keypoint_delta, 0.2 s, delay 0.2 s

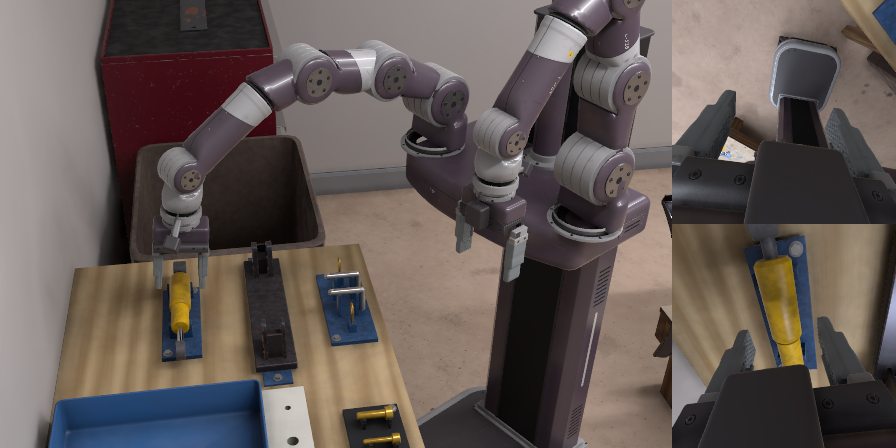R -282 930 1277, -10 99 -1, 98 10 16, 66. L 245 805 1165, 0 100 0, -63 0 78, 94. Camera 997, 0 54 84, 100 0 0

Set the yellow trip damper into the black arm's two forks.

R499533499497499501497500500 L500500500500501500500501500
